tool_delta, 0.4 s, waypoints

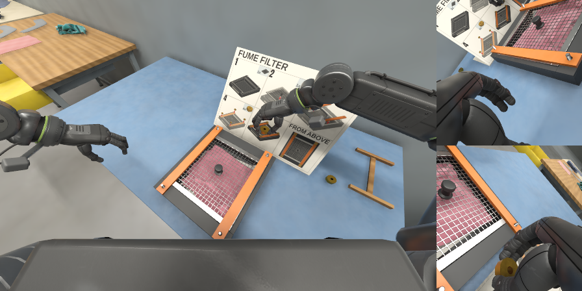R 148 355 306, 1 100 -1, -93 1 36, 19, tips 13 23 104, 19 53 105, 6 57 105, -8 36 47, -18 35 42. L -300 352 215, 0 100 0, -86 0 -50, 49, tips 13 -8 105, 20 -70 105, 5 -70 105, -8 -34 55, -18 -33 50. Base. Head 0 55. Camera 484, 0 82 57, 100 0 0

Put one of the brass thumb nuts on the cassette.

R475628509498499505485t500516495i499496499m499489496r500499500l501499501 L500500500500500500500t500500500i500500500m500500500r500500500l500500500 B500500500
